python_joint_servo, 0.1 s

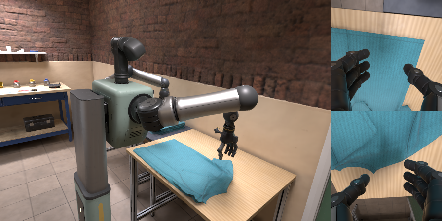R joints 112 44 -121 101 -72 12 144, 539 -278 178, 0 0 -100, 100 2 0, 59, tips 0 -39 145, 23 38 147, 0 38 147, -23 38 146. L joints 112 47 -120 102 -73 11 -35, 532 290 181, 0 0 -100, 100 3 0, 59, tips 0 39 145, 23 -38 147, 0 -38 147, -23 -38 147. Torso joints 789. Base. Camera -350 -861 737, 59 75 -30, 79 -61 4
right.servo_j([1.947, 0.766, -2.109, 1.760, -1.258, 0.208, 2.510])
right.gripper.move(0.059)
right.move_thumb(0.000, -0.039, 0.145)
right.move_index(0.023, 0.038, 0.147)
right.move_middle(0.000, 0.038, 0.147)
right.move_ring(-0.023, 0.038, 0.146)
left.servo_j([1.949, 0.814, -2.092, 1.788, -1.278, 0.192, -0.610])
left.gripper.move(0.059)
left.move_thumb(0.000, 0.039, 0.145)
left.move_index(0.023, -0.038, 0.147)
left.move_middle(0.000, -0.038, 0.147)
left.move_ring(-0.023, -0.038, 0.147)
torso.move(0.789)
base.move(0.000, 0.000, 0.000)

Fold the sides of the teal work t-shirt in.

right.servo_j([1.957, 0.781, -2.105, 1.789, -1.262, 0.201, 2.524])
right.gripper.move(0.060)
right.move_index(0.023, 0.037, 0.147)
right.move_middle(0.000, 0.037, 0.147)
left.servo_j([1.959, 0.830, -2.089, 1.816, -1.283, 0.185, -0.598])
left.gripper.move(0.060)
left.move_ring(-0.023, -0.037, 0.147)
base.move(0.034, 0.001, 0.003)
